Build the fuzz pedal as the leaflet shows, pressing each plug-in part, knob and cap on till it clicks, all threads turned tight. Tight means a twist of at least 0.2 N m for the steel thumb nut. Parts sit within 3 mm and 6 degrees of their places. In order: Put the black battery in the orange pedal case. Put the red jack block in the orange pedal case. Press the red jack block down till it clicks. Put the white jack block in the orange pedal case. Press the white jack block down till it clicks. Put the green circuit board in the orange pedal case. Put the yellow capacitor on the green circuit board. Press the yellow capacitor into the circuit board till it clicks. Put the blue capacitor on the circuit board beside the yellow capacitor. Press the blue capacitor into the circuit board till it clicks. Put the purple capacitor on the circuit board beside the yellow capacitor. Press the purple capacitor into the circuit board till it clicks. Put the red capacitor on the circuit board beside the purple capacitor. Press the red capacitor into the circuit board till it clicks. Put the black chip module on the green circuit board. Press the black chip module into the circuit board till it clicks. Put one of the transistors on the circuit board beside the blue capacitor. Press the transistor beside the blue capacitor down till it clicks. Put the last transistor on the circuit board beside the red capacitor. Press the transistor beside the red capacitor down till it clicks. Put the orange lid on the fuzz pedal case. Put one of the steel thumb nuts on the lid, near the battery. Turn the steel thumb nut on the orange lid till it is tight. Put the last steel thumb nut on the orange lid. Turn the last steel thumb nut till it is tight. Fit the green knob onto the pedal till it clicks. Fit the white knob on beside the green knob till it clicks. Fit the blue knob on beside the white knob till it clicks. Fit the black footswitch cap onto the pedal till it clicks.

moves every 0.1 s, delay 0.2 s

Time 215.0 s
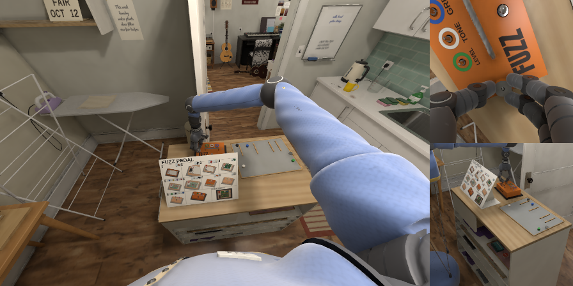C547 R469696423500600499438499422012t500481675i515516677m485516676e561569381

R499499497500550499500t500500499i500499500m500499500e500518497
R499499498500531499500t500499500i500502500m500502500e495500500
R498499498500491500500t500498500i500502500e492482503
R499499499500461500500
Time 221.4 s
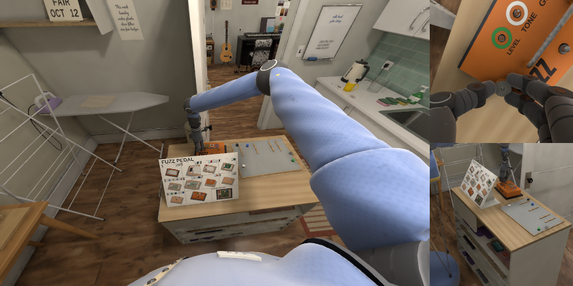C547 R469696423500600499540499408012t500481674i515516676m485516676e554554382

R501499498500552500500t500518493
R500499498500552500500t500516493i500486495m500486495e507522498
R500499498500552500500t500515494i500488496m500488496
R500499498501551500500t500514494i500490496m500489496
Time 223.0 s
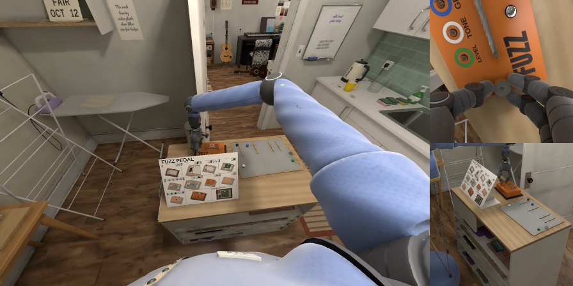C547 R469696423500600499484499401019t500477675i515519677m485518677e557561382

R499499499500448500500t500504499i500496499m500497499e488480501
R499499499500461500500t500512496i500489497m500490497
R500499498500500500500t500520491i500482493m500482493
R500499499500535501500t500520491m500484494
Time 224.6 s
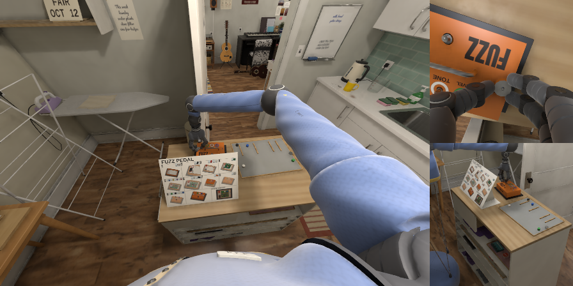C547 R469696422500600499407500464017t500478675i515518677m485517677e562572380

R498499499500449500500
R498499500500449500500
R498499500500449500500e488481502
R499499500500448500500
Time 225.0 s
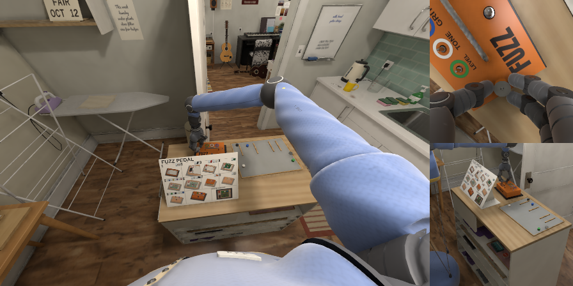C547 R469696423500600499457500410020t500477675i515520677m485519677e559565381

R499499499500448500500t500500501i500499501m500499501
R498499499500448500500t500502501i500502501m500502501e488482500
R499499499500450500500t500505499i500496499m500497499
R499499499500466500500t500515495i500487496m500488496
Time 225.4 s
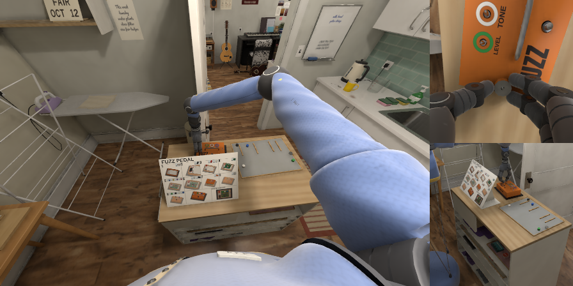C547 R469696423500600500524500403019t500477676i515520678m485519677e556557382

R499499499500486500500t500521490i500481493m500482493
Rt500517493i500486495m500485495
hold
R500499499500502500500t500513495i500489496m500489496
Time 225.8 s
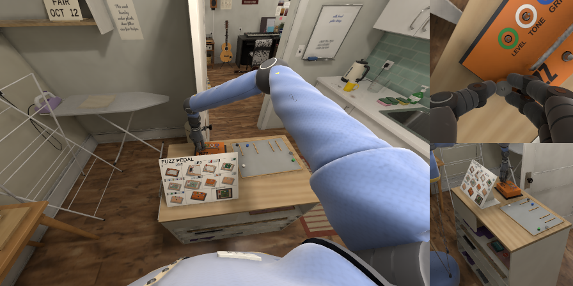C547 R469695423500600500561500421013t500481675i515517677m485517677e553551382

R500499499500518500500t500512496i500490497m500490497
R500499499500539500500e507517499
R500499499501549500500t500511496i500492497m500491497
R500499498501552500500t500510496i500492497m500492497
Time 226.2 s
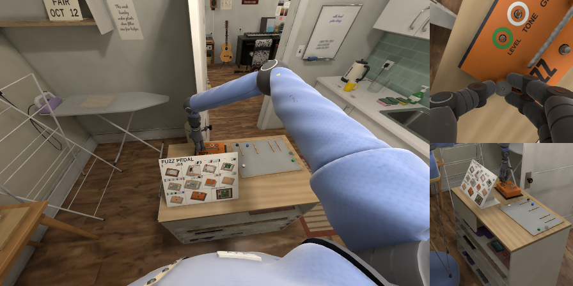C547 R469695423500600499545499411013t500481675i515517677m485516677e554553382

R500499498500552500500t500509496
R500499498500552500500t500507497i500495498m500494498e506523498
R500499498500552500500t500508497i500494498
R500499498500550500500t500509497m500493498
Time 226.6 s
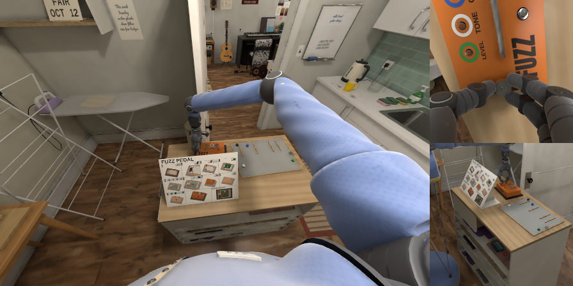C547 R469696423500600500460500409014t500480675i515517677m485516677e559564381

R500499498500550500500t500506498i500496499m500496499e503519498
R499499498500549500500t500501500i500499500m500499500
R499499498500540499500t500499500i500501500m500501500
R499500498500504499500t500498500i500503500m500503500
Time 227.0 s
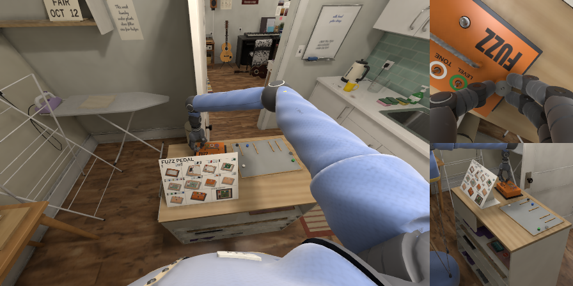C547 R469695423500600500408500461015t500479676i515517677m485517678e562572380

R499500499500468500500t500497500i500503500
R499499499500453500500
R499499500500450500500m500501500e493482502
R498499500500449500500i500501500
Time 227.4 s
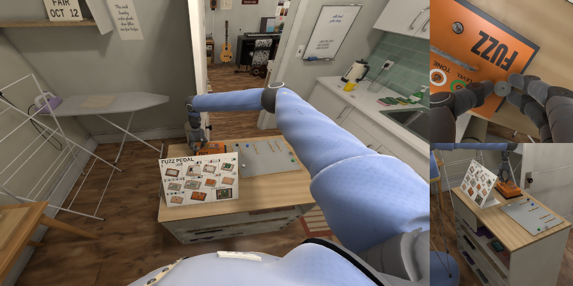C547 R469695423500600500416500446020t500477676i515520677m485520678e562571381

R498499500500448500500t500499500
R499499499500448500500e489482502
R499499499500448500500
R501499499500448500500t500503501i500501501m500498501
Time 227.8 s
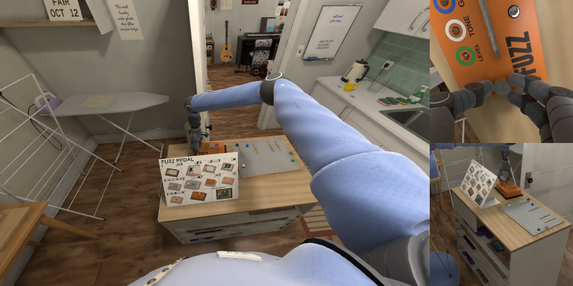C547 R468695423500600500487500401022t500476676i515521677m485520678e557561382

R499499499500448500500i500501501e487481500
R499499499500468500500t500503501
R500500499500509500500t500502499i500498499m500498499
R501500499500540500500t500508497i500492498m500494498
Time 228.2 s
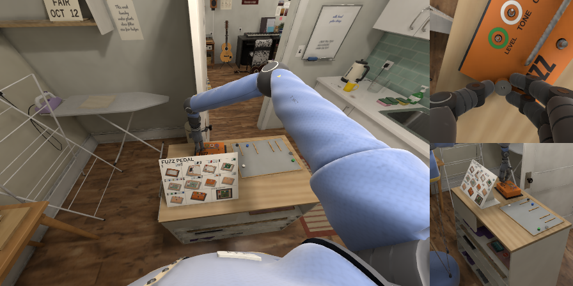C547 R468696423500600500552500414019t500478677i515522678m485518678e553553382

R502500499500551500500t500511495i500490496m500491496e509523499
R501500499500553500500t500512495i500491497m500490496
R501499498500553500500
R501499498500552500500t500512496i500492498m500490497
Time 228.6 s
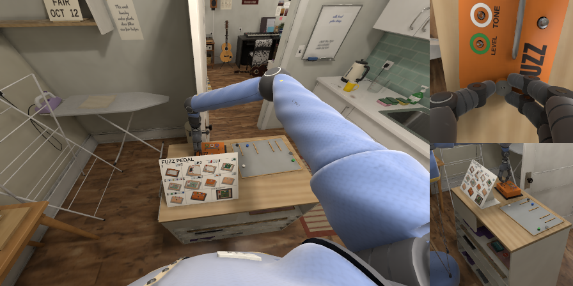C547 R469696423500600500496500400014t500481675i515518677m485516677e557558382

R500499497500552499500i500491497e504521497
R500499497500551499500t500510496i500493498m500492497
R500499497500550499500t500504499i500498499m500497499
R500499497500548500500t500500499i500501500m500501500
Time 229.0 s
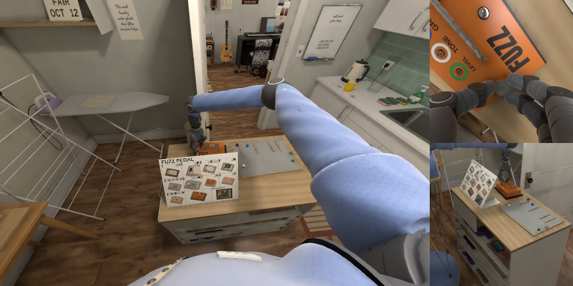C547 R469695423500600500421500439013t500481676i515517677m485515677e562569381

R499499498500520500500t500498500i500502500m500502500e498507499
R499500498500481500500t500498500i500503500m500503500
R498499499500457500500t500498500
R498499499500451500500
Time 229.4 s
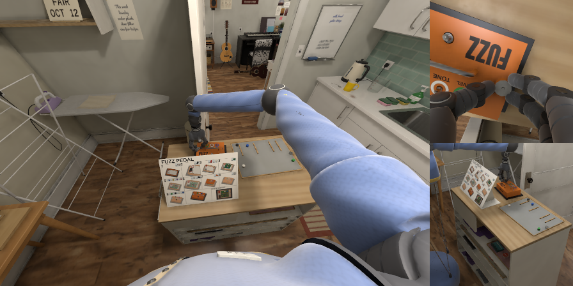C547 R469696422500600500408500460018t500479675i515519677m485518678e562572380

R498499500500450500500m500500499e489482503
R499499500500449500500
R498499500500448500500
R499499499500448500500
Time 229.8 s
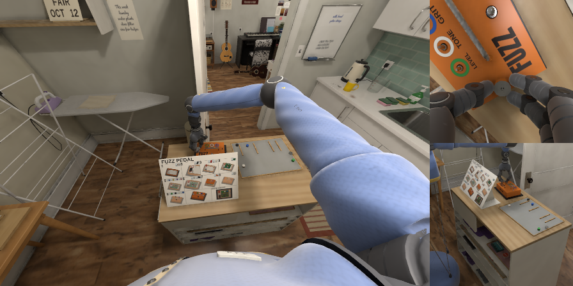C547 R469696423500600500451500413020t500477675i515521677m485519677e560566381

R499499499500448500500t500502501i500498501m500499501e488480501
R498499499500448500500m500503501
R498499498500455500500t500502501i500497501
R500499499500491500500t500502500i500498500m500498500
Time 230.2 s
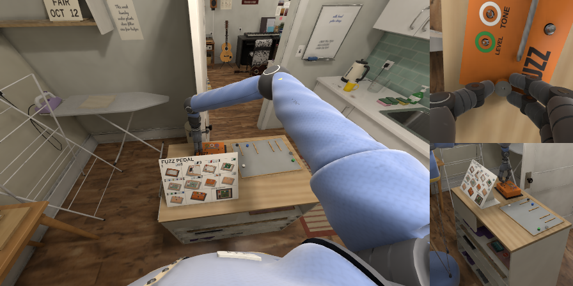C547 R468696423500600500537500407018t500479676i515520678m485519677e554555382

R501500499500531500500t500510496i500492497m500490497
R501500499500549500500t500518491i500486494m500484494
R501500498500553500500t500515493i500489495m500488495e507524499
R500499498500553500500t500513495i500490497m500490497
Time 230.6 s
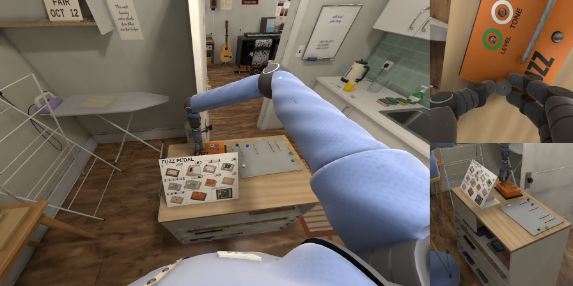C547 R469696423500600500514500401013t500481675i515517677m485517677e557558382

R500498497500552500500t500515494i500489496m500488496
R500499497500552500500i500488496
R500499498500551500500t500513495i500491497m500491497e503520498
R499499497500550499500t500507498i500496499m500496499
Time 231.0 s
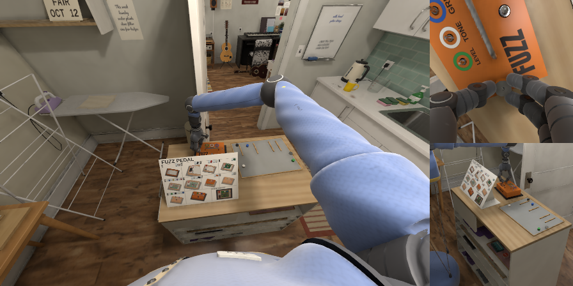C547 R469696423500600500448499415013t500481675i515516677m485516677e560565381

R499499497500549499500t500499500i500499500m500499500
R499499498500534500500t500499500i500501500m500501500
R499499499500496500500t500498500i500503500m500503500
R499499499500464500500e494487502
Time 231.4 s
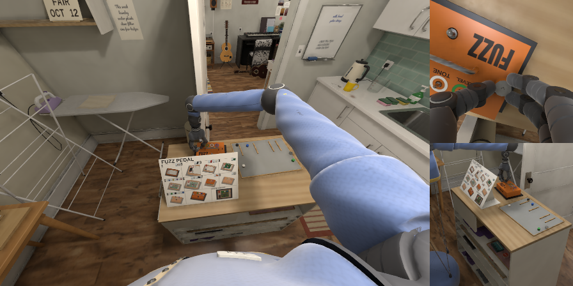C547 R469695422500600500403500474016t500479676i515517677m485517677e563574380

R498499499500451500500t500499500
R498499500500450500500
R499499500500449500500t500500499
R498499500500448500500e489481502
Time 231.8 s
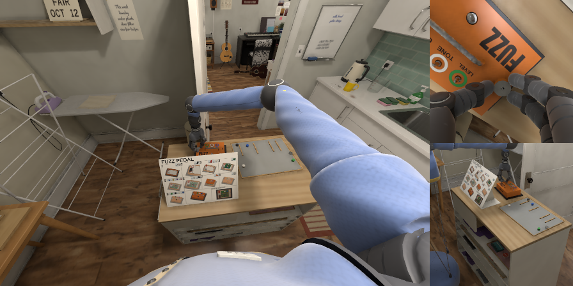C547 R469695423500600500430500428020t500477676i515520677m485520677e561569381

R499499499500448500500
R499499499500448500500t500496501i500501501m500500501
R499499499500448500500t500502500i500498500m500498500
R499499499500448500500t500512496i500490497m500491497e485479501
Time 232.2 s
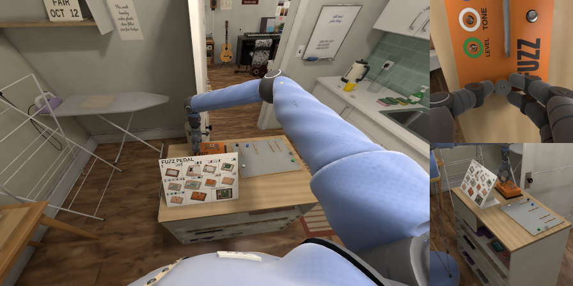C547 R469696423500600500510500401021t500477675i515520677m485519677e557559382

R499499499500462500500t500522492i500483494m500485494
R499499499500483500500t500520492i500484494m500485494
Rt500520492i500484494m500484494
Rt500517493i500485495m500485495
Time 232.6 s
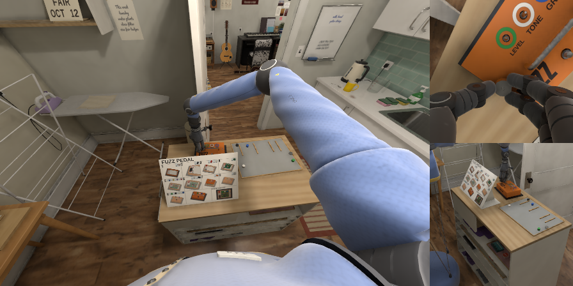C547 R469696423500600500560499420013t500481674i515517677m485516676e553552382

Rm500486495
R500498499500514500500i500486495
R500499499500535500500t500514495i500488496m500488496
R501499499501548500500i500489496m500489496
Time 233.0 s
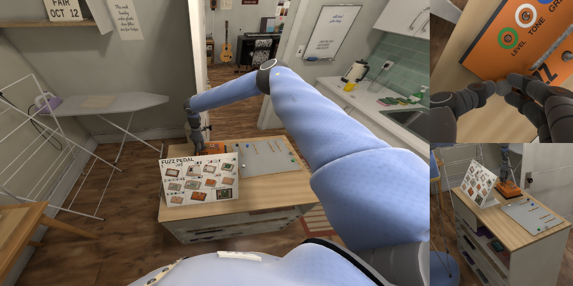C547 R469696423500600499554499416013t500481675i515516677m485516677e553553382

R501499499501551500500t500513495
R500499499500552500500t500511496i500491497m500491497
R500499498500552500500t500510496i500492497m500492497e506522498
R500499498500552500500
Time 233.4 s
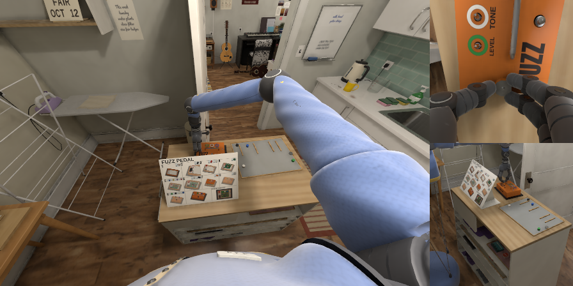C547 R469696423500600500492500400013t500481675i515517677m485516677e558560382

R500499498500551500500t500510496
R500499497500550500500t500507497i500494498m500495498e502519498
R500499497500549499500t500502499i500498499m500498499
R499499497500544499500t500499500i500501500m500501500
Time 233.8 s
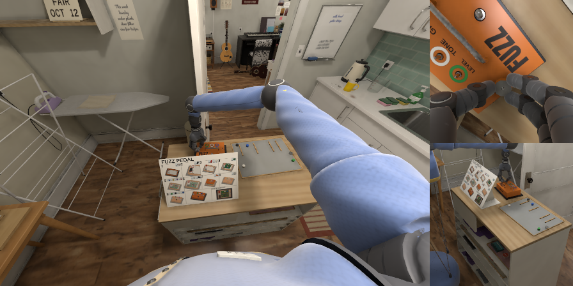C547 R469696423500600500418499442014t500480675i515517677m485516677e562570381

R499499498500512500500t500498500i500503500m500502500
R499499499500474500500t500498500i500503500m500502500
R499499500500454500500e491484503
R499499499500450500500t500499500i500501500
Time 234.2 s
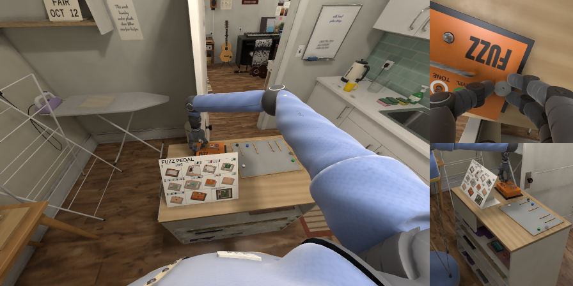C547 R469696422500600499410500457018t500478675i515519677m485519677e562573380

R498499500500450500500
R498499500500449500500
R499499499500448500500e489480502
R499499499500448500500
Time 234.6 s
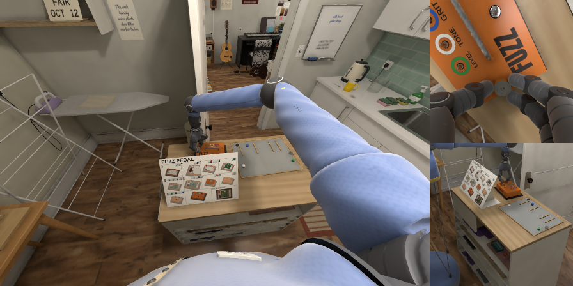C547 R469696423500600499464500407020t500477675i515520677m485519677e559565381

R499499499500448500500t500497501i500502501m500502501
R498499499500448501500t500505499i500496499m500496499
R499499499500461500500t500514495i500489496m500489496
R500499499500500500500t500523490i500482493m500483493
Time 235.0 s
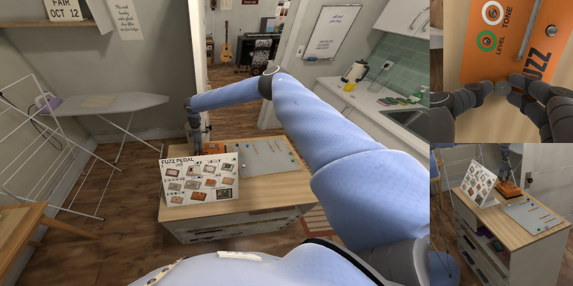C547 R469696423500600500541500409020t500477675i515520677m485519677e555555382

R500498499500536500500t500520491i500485494m500484494e506515499
R501498499500550500500t500517493i500487495m500486495
R501498499501552500500t500519492i500485495m500485495
R500498498501552500500
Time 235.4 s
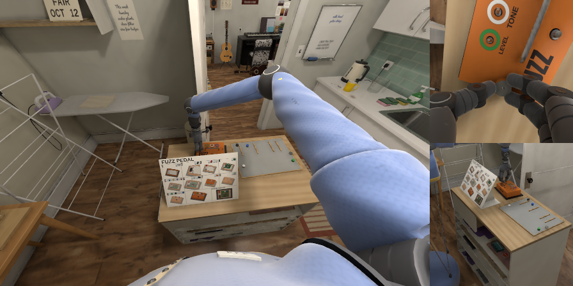C547 R469696423500600499510499400013t500481674i515517676m485516676e557559382

R500498498500552500500e505521498
R500499498500551500500t500518493i500486495
R500499498500550499500t500515494i500489496m500488495
R500499498500549499500t500507497i500495498m500495498
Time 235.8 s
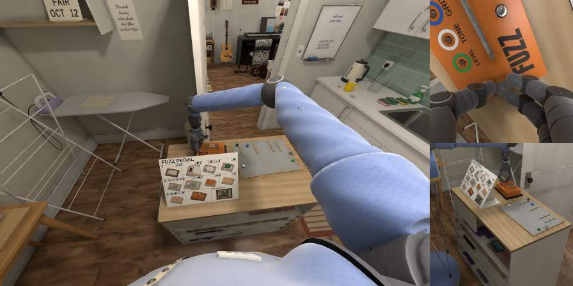C547 R469696423500600500437500423012t500481675i515516677m485516677e561568381

R499499497500550500500t500500499i500501500m500501500
R499499498500528500500t500498500i500502500m500501500e501509498
R499499499500487500500t500498500i500503500m500501500
R499499500500459500500
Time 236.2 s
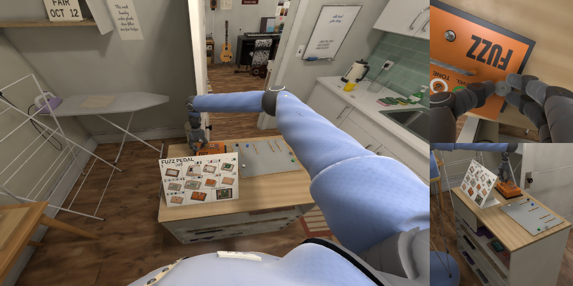C547 R469696422500600499404500474015t500479675i515516677m485518677e563574380

R499499499500451500500
R499498500501451500500e492482503
R499499499500449500500
R498499499500448500500m500500499
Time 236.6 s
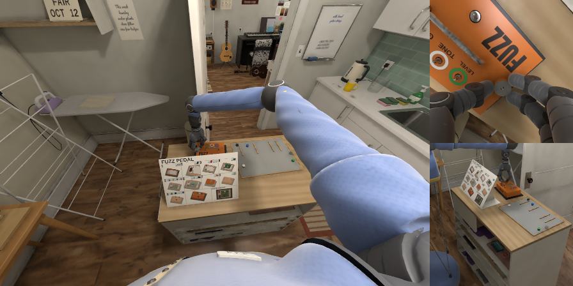C547 R469696423500600500433500426019t500477675i515520677m485519677e562570381

R498498499500448500500t500502500
R500498499500449500500t500496502i500500502m500499501e488480502
R499499499500448500500t500500501i500500501m500500501
R498499499500451500500t500510497i500492498m500492498
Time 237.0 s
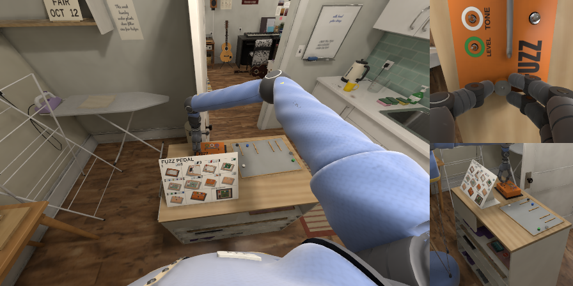C547 R469696423500600500505500400019t500478675i515520677m485519677e558561382

R499499499500484500500t500521492i500484494m500484494
R500499499500524500500t500521491i500483493m500483493
R501499499501547500500t500517493i500486495m500486495
R501499499501552500500t500514494i500489496m500488496e507522499
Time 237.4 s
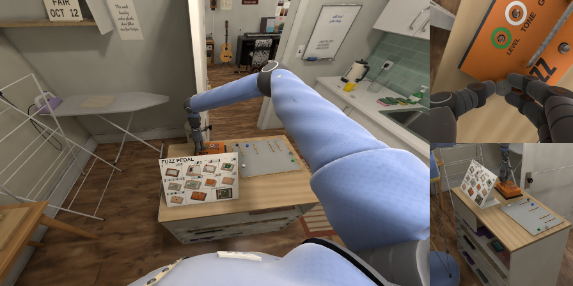C547 R469696423500600499544499410013t500481675i515516677m485516677e555554382

R500498498500553500500t500513495i500492497m500488496
R499499498500553500500
R499499498500545500500t500513495
R499499499500531500500t500513495i500494498
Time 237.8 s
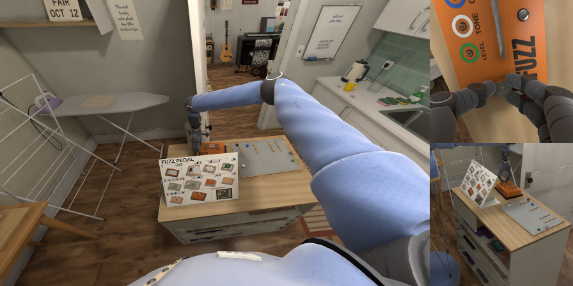C547 R469696423500600500460500408013t500480675i515514676m485517677e560565381

R498499499500492500500t500512496i500496499m500487496
Ri500499499
Rt500512495m500484494
R498499499
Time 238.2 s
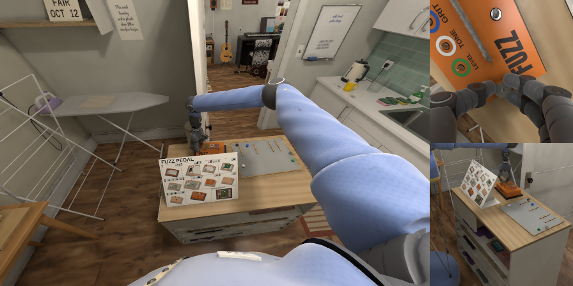C547 R470696423500600499452499412013t500480675i515513677m485519678e561567381

hold
Rt500508497i500497499m500489496
R496500500501498499500t500502499i500499500m500497499
R495500500501494499500t500499500i500501500m500501500
R495500500500481500500t500498500i500502500m500502500
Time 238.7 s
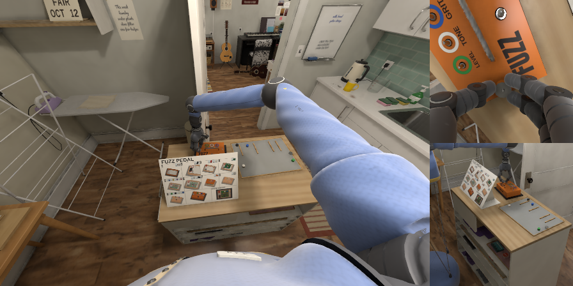C547 R470696423500600499452499412014t500480675i515514676m485519678e561567381

R496500500500469500500t500498501i500503501m500501500e491488501
R497500500500463500500t500508498i500495499m500494499
R497499500500465500500t500517494i500487496m500487496
R498500499500479500500t500522490i500481492m500482493
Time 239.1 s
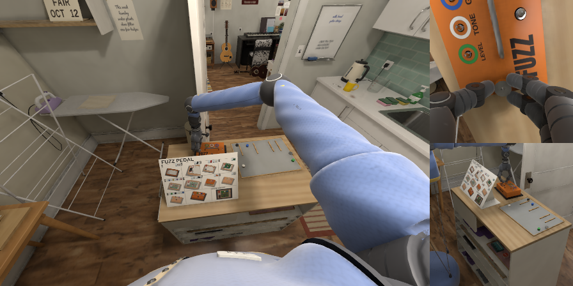C547 R469696423500600500490500401016t500479676i515517677m485519677e558562382

Ri500480492m500485494
R498499499t500521490i500479492m500485494
Rt500521491
hold
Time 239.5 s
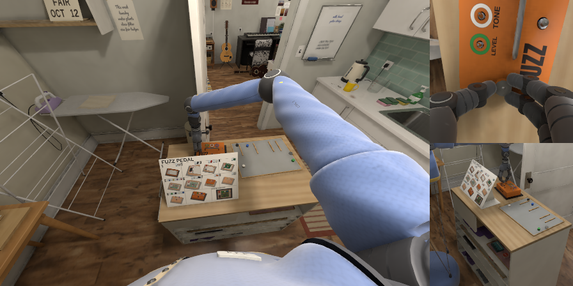C547 R469696423500600499507499400013t500481675i515517677m485516677e557560382

hold
R499499499501509500500
R499499499501519500500
R499499499500523500500
R499499499500524500500
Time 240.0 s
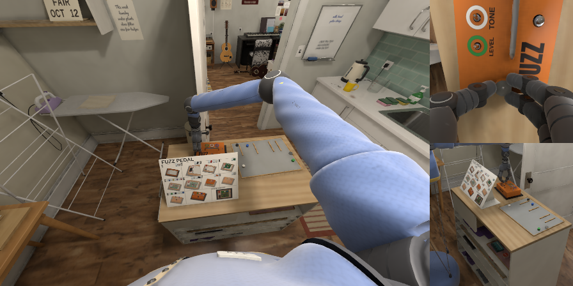C547 R469696423500600500492500400012t500481675i515516677m485516677e558562382

R498499499501524500500
R498499499501524500500i500483493m500484494
R498499499500525500500e499510499
R497499499500524500500t500520491i500485494
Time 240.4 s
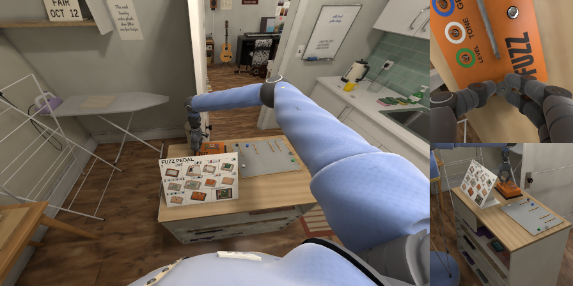C547 R469696423500600500458500409012t500481675i515513677m485518677e560567381

R498499499500492500500
Ri500490496m500481493
hold
Ri500488495
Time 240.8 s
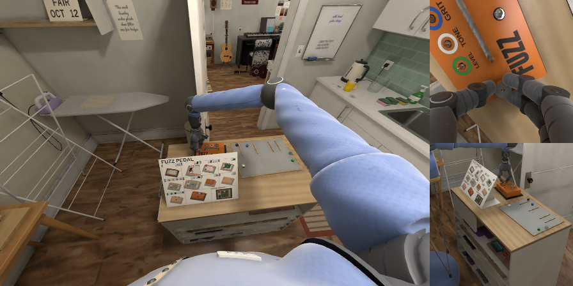C547 R469696423500600499456500410012t500481675i515512677m485519677e560567381

R498499499501500500500
R497499499t500513495i500492497m500488496
R496499500500498500500t500502499i500499499m500498499
R495500500500494500500t500503499i500498499m500497499
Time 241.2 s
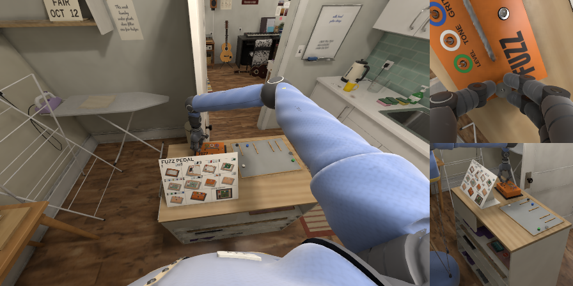C547 R470696423500600500455500411012t500481675i515512677m485519677e560567381

R495500500501488500500t500512496i500491497m500491497
R496500500501485500500t500521491i500484493m500484494
R496500500500490500500t500523490i500481492m500483494
hold
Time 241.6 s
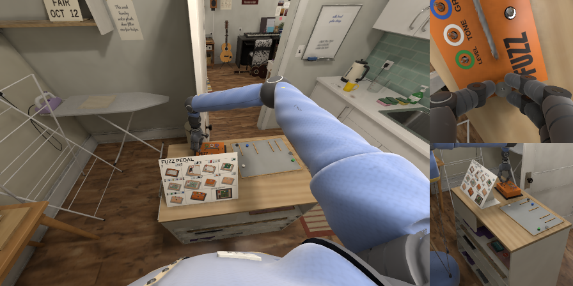C547 R469696423500600500466500406013t500480676i515514677m485518677e559566382

Rt500521490
Rt500521491m500486495
Rt500520491i500482493
hold
R497499500500503501500
R497499499501513501500
R497500499501521500500t500519492i500483493m500487495
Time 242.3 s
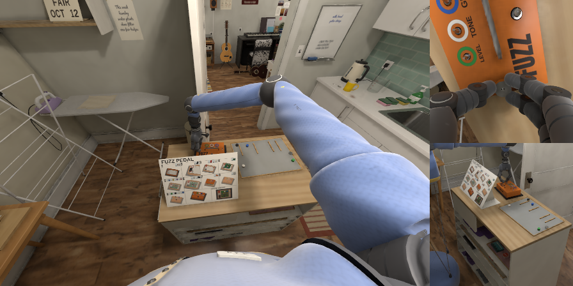C547 R469696423501600500471500404012t500481675i515514677m485517677e559565382

R497500499500524500500t500518492i500485494
R496500499500524500500
R496500500501525500500
R496500501501523500500
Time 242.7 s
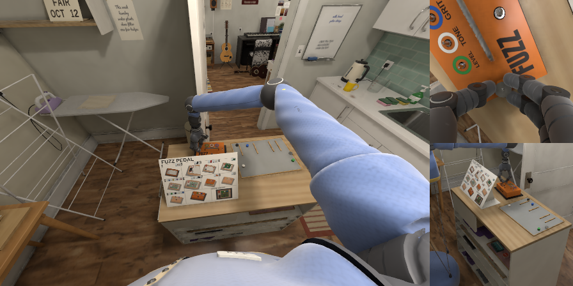C547 R469696423500600500443500418012t500481675i515511677m485519677e561570381

R495499501501516500500i500491496m500483495
R495499502500511500500
R495499502500509500500
R495499502501509501500t500517493i500492496m500483494
